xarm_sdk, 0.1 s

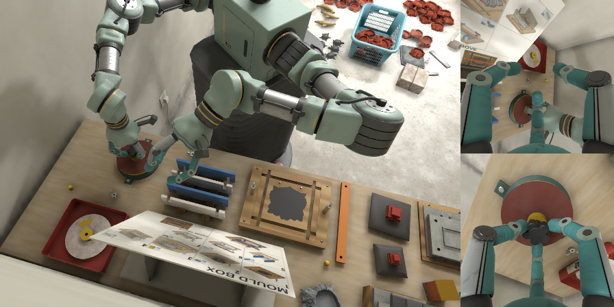R 557 79 72, 0 0 -100, 67 74 0, 33, tips 0 -23 146, 22 13 146, -22 13 146. L 536 294 271, 82 0 -57, 57 0 82, 52, tips 0 34 147, 30 -17 147, -29 -17 147. Base. Camera 595 621 856, -31 -39 -86, -81 58 3
right.set_servo_cartesian([557.1, 79.0, 71.7, -179.9, 0.0, 137.7])
right.set_gripper_position(198)
right.move_thumb(0.0, -23.2, 145.7)
right.move_index(21.6, 12.9, 146.1)
right.move_middle(-21.8, 12.6, 145.8)
left.set_servo_cartesian([535.6, 293.5, 271.1, 124.9, -0.2, 89.8])
left.set_gripper_position(310)
left.move_thumb(0.0, 33.8, 146.5)
left.move_index(29.8, -16.9, 147.0)
left.move_middle(-29.2, -16.6, 146.7)
base.move(0.0, 0.0, 0.0)

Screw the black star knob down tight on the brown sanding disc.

right.set_servo_cartesian([556.8, 78.7, 72.4, -179.8, 0.0, 151.1])
right.set_gripper_position(222)
right.move_thumb(0.0, -25.7, 145.7)
right.move_index(24.1, 13.9, 146.1)
right.move_middle(-23.9, 14.0, 145.8)
left.set_servo_cartesian([535.7, 293.5, 271.0, 124.9, -0.2, 89.8])
left.move_thumb(0.0, 34.5, 146.6)
left.move_index(30.3, -17.0, 147.4)
left.move_middle(-29.0, -16.6, 146.8)
base.move(-0.1, 0.0, 0.0)
